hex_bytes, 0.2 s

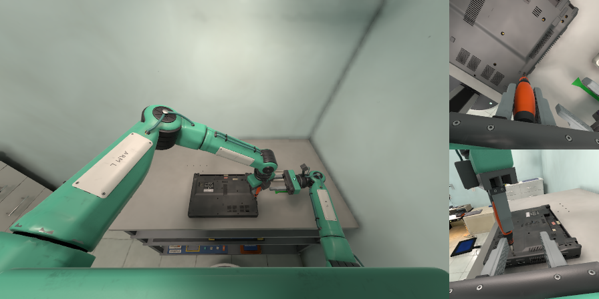R 225 643 390, -99 12 -1, -1 0 100, 50. L 152 636 351, 0 100 0, 89 0 45, 26. Base. Head 0 46. Camera 760, 0 72 69, 100 0 0

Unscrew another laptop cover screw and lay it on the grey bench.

8008008008008008008BD80780C80180B803DBCFFF800800800800800
